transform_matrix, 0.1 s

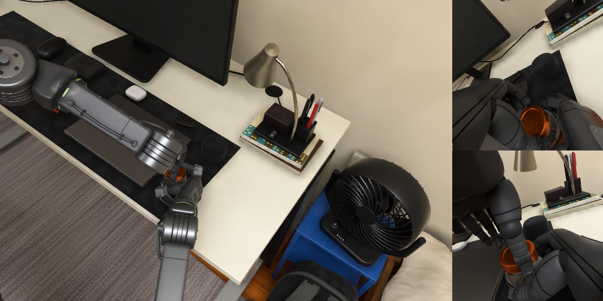R 554 -70 38, 24 83 -50, 96 -27 1, 52, tips 13 8 104, 17 71 105, 4 74 106, -10 71 102, -23 68 92. L 558 -72 76, -1 -1 -100, -90 -43 1, 56, tips 13 -5 105, 18 -73 106, 3 -74 105, -10 -74 102, -23 -75 92. Camera 133 -420 824, 56 30 -77, 57 -81 11
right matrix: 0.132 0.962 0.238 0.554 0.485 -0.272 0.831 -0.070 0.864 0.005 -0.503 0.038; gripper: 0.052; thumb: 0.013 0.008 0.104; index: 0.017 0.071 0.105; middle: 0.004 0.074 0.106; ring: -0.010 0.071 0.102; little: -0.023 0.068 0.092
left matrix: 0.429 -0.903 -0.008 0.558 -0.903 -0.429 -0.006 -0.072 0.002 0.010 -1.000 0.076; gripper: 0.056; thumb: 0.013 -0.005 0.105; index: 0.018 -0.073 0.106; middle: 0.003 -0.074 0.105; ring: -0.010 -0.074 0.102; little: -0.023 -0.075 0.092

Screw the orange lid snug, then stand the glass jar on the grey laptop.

right matrix: 0.134 0.962 0.237 0.554 0.484 -0.272 0.832 -0.070 0.865 0.003 -0.502 0.038; gripper: 0.037; thumb: 0.013 0.043 0.095; index: 0.017 0.052 0.102; middle: 0.004 0.061 0.104; ring: -0.011 0.066 0.101
left matrix: 0.500 -0.866 -0.012 0.558 -0.866 -0.500 0.000 -0.073 -0.006 0.011 -1.000 0.076; index: 0.018 -0.074 0.106; little: -0.023 -0.076 0.091
